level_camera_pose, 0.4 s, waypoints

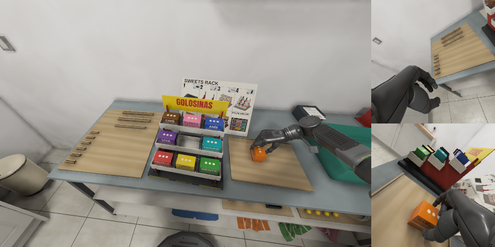R 363 552 398, -20 98 4, -97 -21 16, 39, tips 15 10 125, 15 84 125, 6 43 74, -10 40 66, -21 39 60. L -462 319 124, 0 100 0, 20 0 -98, 18, tips 13 -29 124, 21 -62 125, 4 -62 125, -10 -40 66, -22 -39 60. Base. Camera 611, 0 68 73, 100 0 0
R591638350480598504403479516039t500500500i500500500m500500500r500500500l500500500 L384580281500600500520500402018t500500500i500500500m500500500r500500500l500500500 B500500500

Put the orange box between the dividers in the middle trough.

R591638350480598504403479516031t500505500i500495500l500500499 Lt501500500
